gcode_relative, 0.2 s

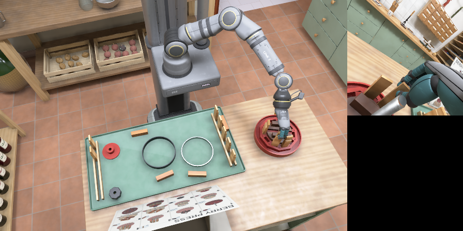R 543 313 130, 22 -1 -97, 91 -35 21, 5, tips 13 31 103, 19 50 107, 4 48 104. Base. Camera 943 -174 1128, -51 8 -85, 23 97 -5

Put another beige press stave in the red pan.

G91 G1 X0.4 Y0.6 Z-1.9 A0.0 B0.0 C0.0 S0.0
